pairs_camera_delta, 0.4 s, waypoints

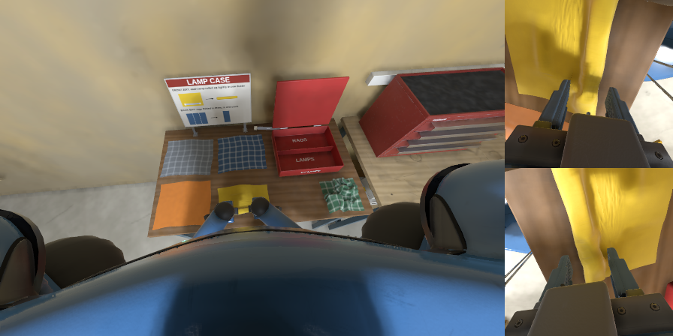R 25 210 872, -2 26 97, -10 -96 26, 52. L -113 226 863, -2 26 97, 10 96 -26, 52. Base. Head -6 63. Camera 920, 0 -46 -89

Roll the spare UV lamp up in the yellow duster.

R: position x=-1 y=+7 z=+24 rotation rx=+1.4 ry=+0.1 rz=+0.0 | L: position x=-1 y=+7 z=+24 rotation rx=+1.5 ry=-0.5 rz=+0.3 | base forward=+0 left=+0 turn_left=+0.0
